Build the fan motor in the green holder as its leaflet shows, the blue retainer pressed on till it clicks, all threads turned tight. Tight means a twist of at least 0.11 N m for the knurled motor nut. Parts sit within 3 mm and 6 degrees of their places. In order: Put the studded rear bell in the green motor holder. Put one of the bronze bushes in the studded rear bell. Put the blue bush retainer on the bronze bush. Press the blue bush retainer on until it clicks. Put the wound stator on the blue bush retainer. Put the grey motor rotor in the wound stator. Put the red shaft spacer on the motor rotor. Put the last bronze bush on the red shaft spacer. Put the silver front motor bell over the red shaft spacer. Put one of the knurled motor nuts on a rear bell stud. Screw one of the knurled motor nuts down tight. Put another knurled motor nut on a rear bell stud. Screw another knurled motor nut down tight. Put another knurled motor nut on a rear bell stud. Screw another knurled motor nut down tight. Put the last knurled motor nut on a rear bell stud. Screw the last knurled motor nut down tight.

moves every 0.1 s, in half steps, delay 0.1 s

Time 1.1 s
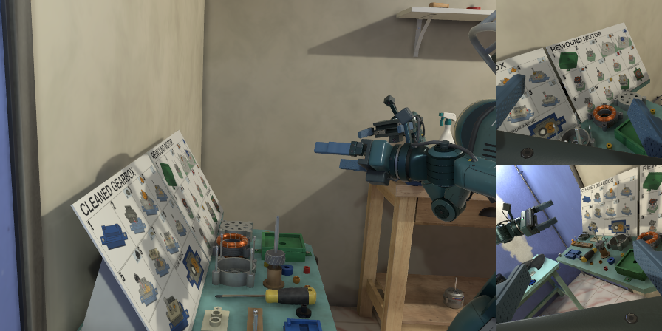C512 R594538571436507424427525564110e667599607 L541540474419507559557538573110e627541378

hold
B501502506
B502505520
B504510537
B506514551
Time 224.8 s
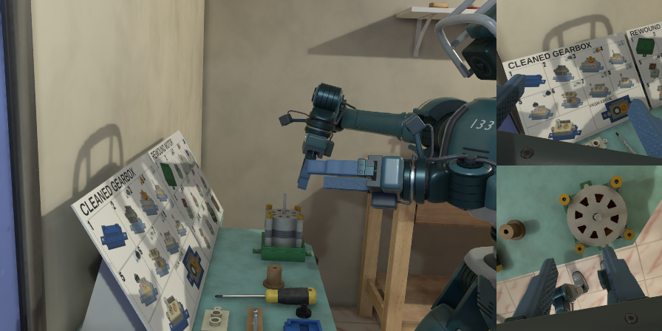C512 R536565521474596499506503600053e564530593 L529540428407507536536538585110e635540357

R524446548502466532504
R520464538502474522500
R514478524502484514500
R506490512502492506500
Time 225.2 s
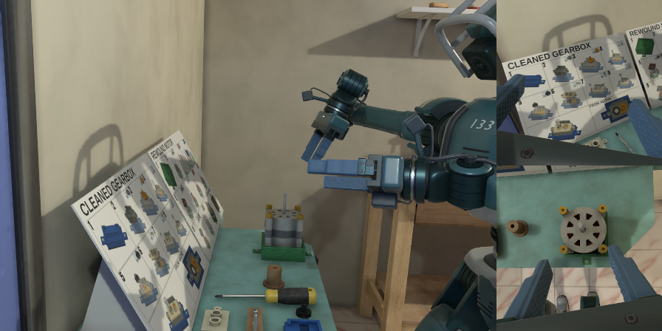C512 R541554530455589492482500598061e575527605 L529540428407507536536538585110e635540357

hold
hold
hold
hold
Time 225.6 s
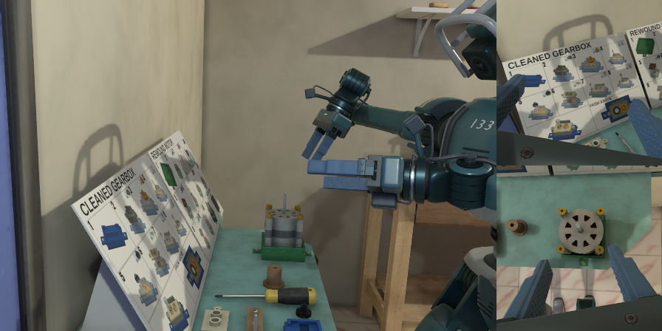C512 R541553531453588491480499598061e577527607 L529540428407507536536538585110e635540357

hold
hold
hold
hold
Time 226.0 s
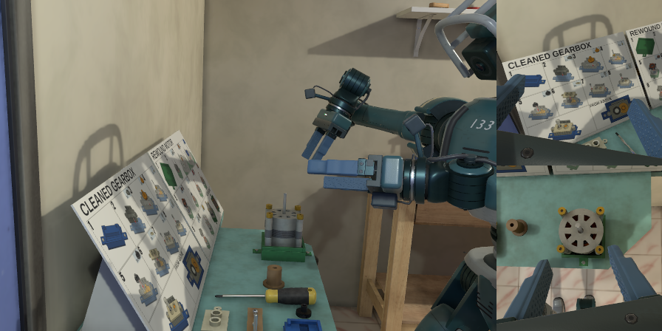C512 R541554531453588491480499598061e577527607 L529540428407507536536538585110e635540357

hold
hold
hold
hold
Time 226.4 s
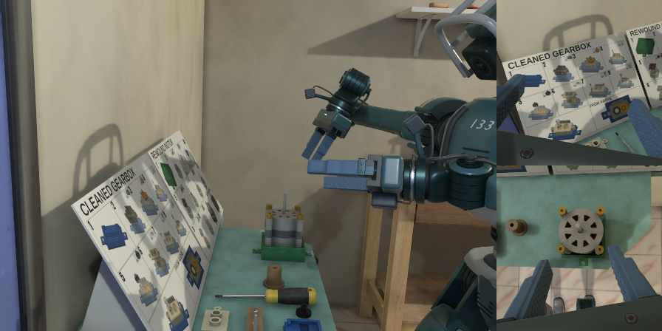C512 R541554531453588491480499598061e577527607 L529540428407507536536538585110e635540357

done
